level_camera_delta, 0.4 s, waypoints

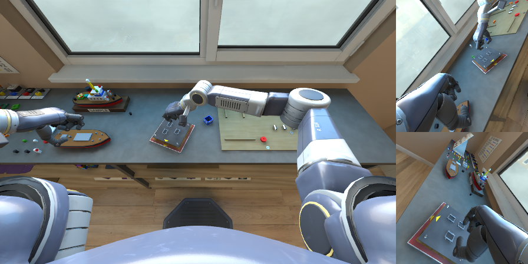R -105 530 385, -3 100 -3, -94 -2 35, 18, tips 17 24 106, 17 70 108, 6 43 74, -10 40 66, -21 39 60. L -418 398 241, 1 100 0, -48 0 -88, 21, tips 17 -22 107, 17 -72 108, 6 -43 74, -10 -40 66, -21 -39 60. Base. Head 0 57. Camera 630, 0 84 54, 100 0 0

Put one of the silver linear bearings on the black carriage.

R500500500500500500535t500472518i498528518m500500500r500500499l500500500 L500500500500500500501t500500500i500500500m500500501r500500500l500501499 B500500500
